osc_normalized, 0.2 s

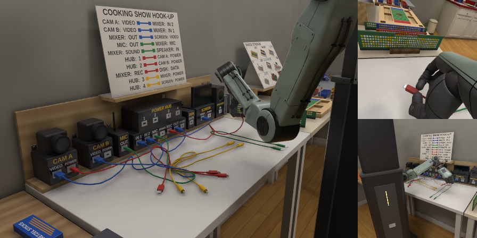R -65 -579 78, 0 -35 -94, -100 6 -2, 0, tips 22 44 128, 24 70 131, 8 54 76, -14 52 67. Base. Camera 624 500 426, -33 -90 -27, -94 35 -1

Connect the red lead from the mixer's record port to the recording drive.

[0.214, -0.054, -0.008, -0.012, -0.002, 0.307, 1.00, 0.000, 0.000, 0.000, 0.000, 0.000, 0.000, 0.000, 0.000, 0.000, 0.000, 0.000, 0.000, 0.000, 0.000, 0.000]
